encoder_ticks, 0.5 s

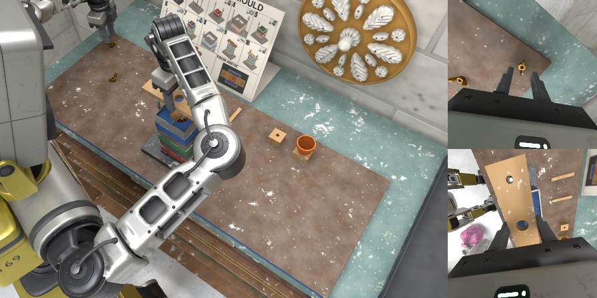R joints 107 1 -87 77 -75 98 -29, 419 62 1110, 0 -1 -100, 96 28 0, 53. L joints 92 58 -118 38 -68 75 103, 474 592 912, 0 0 -100, 81 59 0, 37. Torso joints 436. Base. Camera 96 -516 1893, 34 42 -84, 78 -62 0
3263,2062,1061,2919,1198,3160,1712,53,3097,2708,706,2483,1269,2902,3221,37,436,0,0,2048

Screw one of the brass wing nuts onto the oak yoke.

3245,2065,1049,2935,1185,3142,1721,42,3022,2675,724,2419,1304,2874,3188,37,436,0,0,2048
